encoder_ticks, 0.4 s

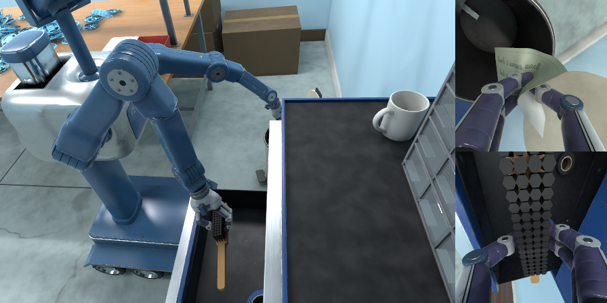R joints 141 -2 135 44 16 -48, 444 -270 668, 28 -21 -93, 96 12 26, 27, tips 0 -21 145, 12 22 146, -12 23 146. L joints 74 21 33 -158 13 16, 678 484 432, 44 17 -88, 48 79 39, 0, tips 0 2 144, 12 -4 148, -12 -3 146. Torso joints 514. Camera 612 -705 1510, -16 66 -74, 99 12 -10
3649,2020,3581,2548,2230,1504,27,0,-21,145,12,22,146,-12,23,146,2892,2290,2428,249,2201,2235,0,0,2,144,12,-4,148,-12,-3,146,514

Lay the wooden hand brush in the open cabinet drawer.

3669,2018,3585,2579,2217,1472,12,0,-5,139,12,8,142,-12,12,143,2920,2294,2467,248,2188,2225,0,0,-22,128,12,20,133,-12,19,134,470
